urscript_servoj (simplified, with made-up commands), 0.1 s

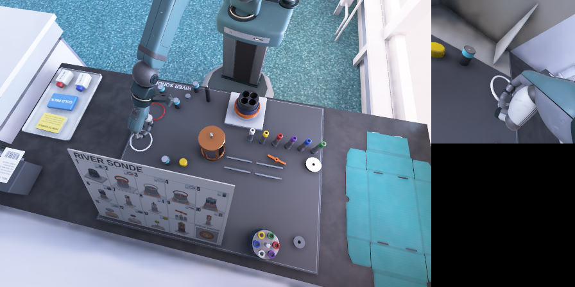R joints 15 43 85 14 0, 716 -158 38, 0 0 -100, 97 -25 0, 0, tips 18 38 106, 20 52 108, 6 45 64. Torso joints 484. Base. Camera 909 216 732, -33 -15 -93, -36 93 -2
servoj([0.2582, 0.7578, 1.4854, 0.2522, -0.0019])
rq_move(255)
set_thumb([0.018, 0.038, 0.106])
set_index([0.020, 0.052, 0.108])
set_middle([0.006, 0.045, 0.064])
set_torso([0.484])
set_base([0.000, 0.000, 0.0000])

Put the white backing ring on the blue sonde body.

servoj([0.2247, 0.6483, 1.6230, 0.2243, -0.0030])
set_thumb([0.018, 0.040, 0.105])
set_index([0.020, 0.049, 0.106])
set_base([0.000, 0.000, -0.0001])
